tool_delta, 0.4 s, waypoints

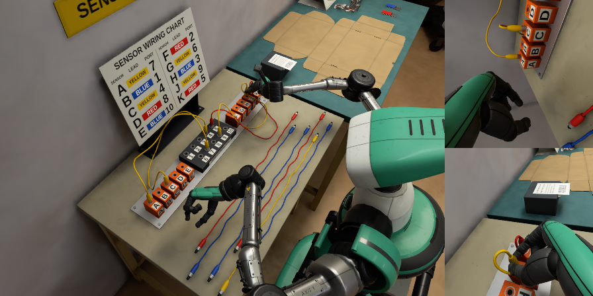R 125 860 1008, -62 70 34, 51 4 86, 1, tips 16 34 125, 16 56 126, 6 45 63, -11 43 56, -22 42 50. L -71 844 408, -41 69 -60, 83 1 -56, 11, tips 16 -29 124, 15 -65 125, 6 -44 74, -10 -40 66, -21 -39 59. Base. Camera 1805, 1 78 63, 100 -2 0

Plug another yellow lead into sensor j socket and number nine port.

R496501504500499500499t502525491i505476489m500500500r500500500l500500500 L500499500500500500499t501500500i499500500m500501499r500500500l500500500
